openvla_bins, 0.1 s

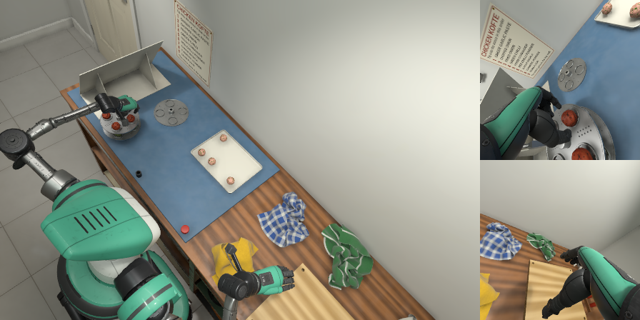R 96 375 1024, 10 45 89, 95 -29 4, 96, tips 15 -12 123, 21 106 124, 4 106 125, -13 107 122, -28 104 102. L -505 -205 1477, -30 33 89, -68 58 -44, 30, tips 15 -16 125, 15 -78 126, 7 -44 74, -10 -41 66, -21 -39 59. Base. Camera 1354, 13 -51 -85

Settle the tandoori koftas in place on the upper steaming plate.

128 128 128 128 128 128 255 128 128 128 128 128 128 128 128 128 128 128 128 128 128 128 128 131 133 128 128 128 75 128 128 128 128 128 128 128 128 128 128 128 128 128 128 128 128 128 128
